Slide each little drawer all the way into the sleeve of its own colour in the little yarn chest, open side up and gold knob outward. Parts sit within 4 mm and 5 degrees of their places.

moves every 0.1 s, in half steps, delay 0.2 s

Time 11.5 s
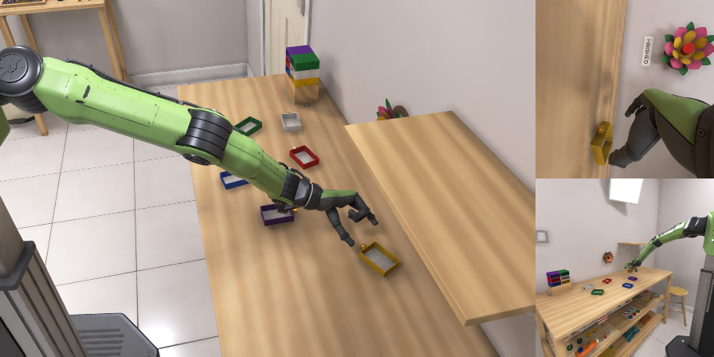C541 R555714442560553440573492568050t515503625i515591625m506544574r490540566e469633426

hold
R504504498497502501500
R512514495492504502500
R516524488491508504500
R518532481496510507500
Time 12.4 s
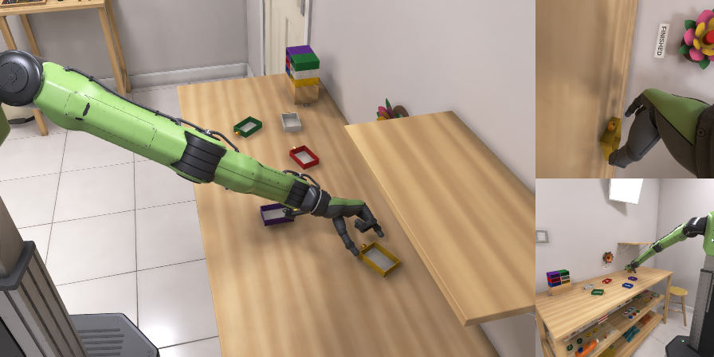C541 R559721438553554434578500562050t515503625i515591625m506544574r490540566e464648429

R506510494t500504500i500495500
R501504498502500501500t500504500
Ri500495500m500500499r500500499
Ri500499500m500499500r500501500
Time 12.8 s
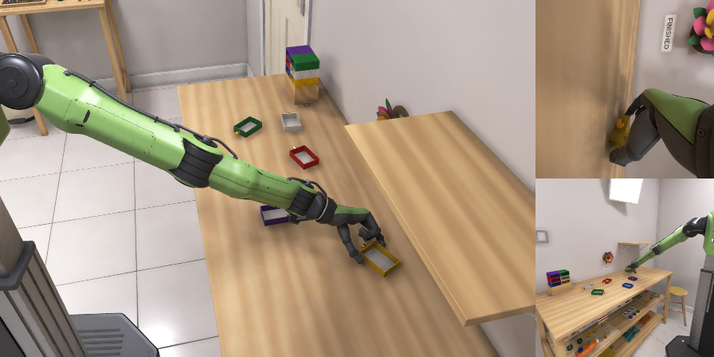C541 R561725436551558436578500562043t515507625i516585625m506544574r490540566e462651432

Rt500509500i500492500m500500501r500501500
Rt500511500i500489500m500500501r500500501
Rt500510500
Rt500501500i500498500m500500499r500499500
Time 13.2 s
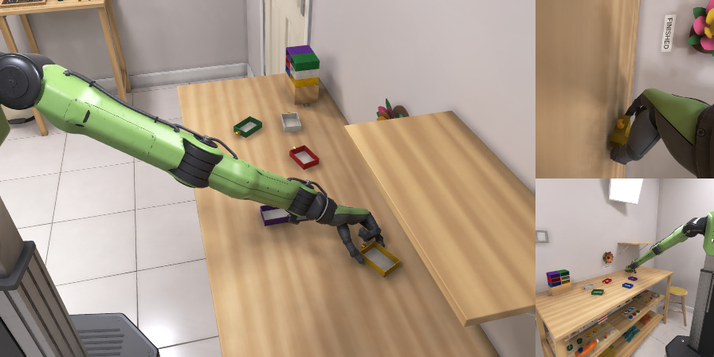C541 R561725436551558436578500562034t515513625i515580625m506543574r490541566e462651431

Rt500505499i500494499m500500497r500500497
hold
Rt501508499i501492499m500500497r500500497
Rt501509499m500500497r500500497
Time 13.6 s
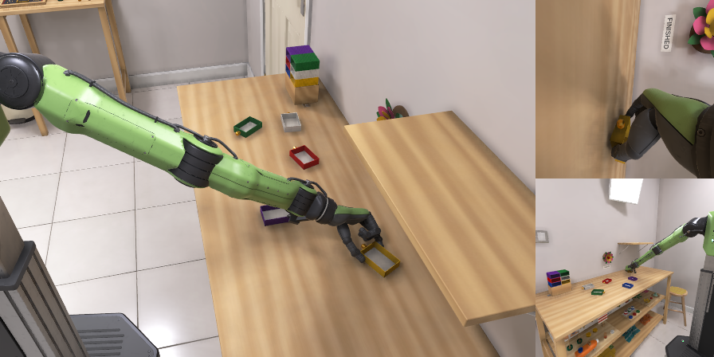C541 R561724436551558436578500562033t515513624i515578625m506544572r490540564e462651431

Rm500500497
Rm500500497r500500497
hold
R498492499499500497500i500492499m500500497r500501497
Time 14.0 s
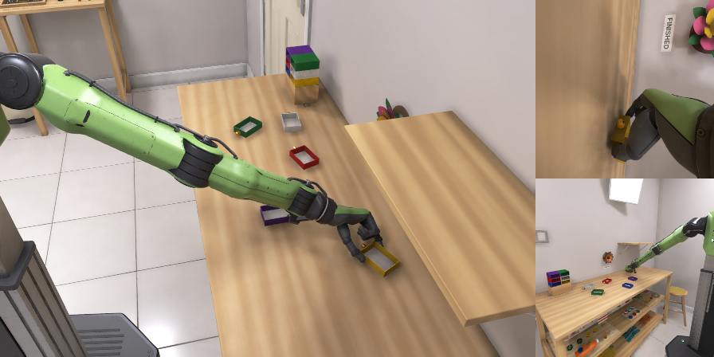C541 R561724436551558436578500562032t515514624i515578625m506544568r490540561e462651431

R498480499501498494500
R500470504499494495500
R498464511491486495500m500501498r500501499
R493462535482476499500
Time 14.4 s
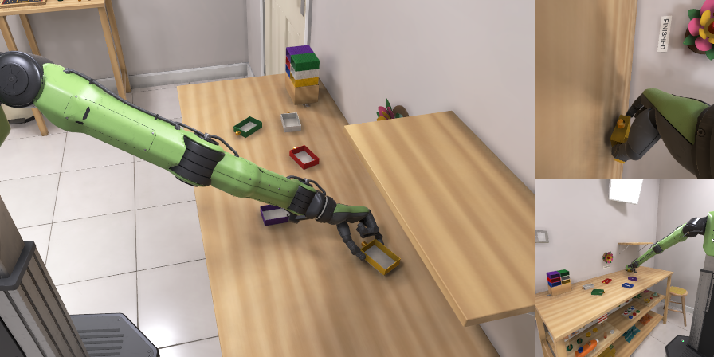C541 R561721436554556437577498564032t515514624i515578625m506544566r490541558e464646428

R486462568474466501500
R477468595475462504500
R465480612479464504500
R455490613484466504500
